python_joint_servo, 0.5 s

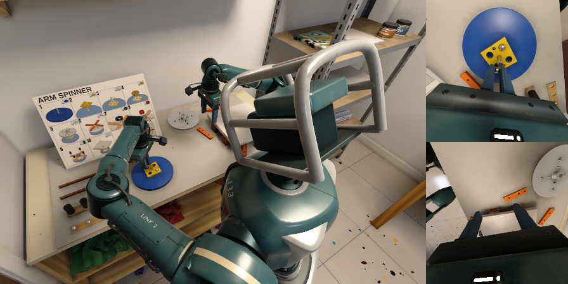R joints 86 68 -66 114 -83 109 -16, 391 -317 189, 0 0 -100, 89 -46 0, 70. L joints 95 -1 -104 61 -79 80 -101, 522 -44 62, 0 0 -100, -32 95 0, 12. Torso joints 343. Base. Camera 41 331 771, 31 -63 -71, -87 -49 5
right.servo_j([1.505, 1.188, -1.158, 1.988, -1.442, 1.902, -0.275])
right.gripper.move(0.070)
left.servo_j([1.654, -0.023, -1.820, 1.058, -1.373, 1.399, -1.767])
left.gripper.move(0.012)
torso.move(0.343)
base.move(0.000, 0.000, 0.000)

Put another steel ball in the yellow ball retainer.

left.servo_j([1.633, -0.022, -1.831, 1.062, -1.386, 1.378, -1.763])
left.gripper.move(0.007)
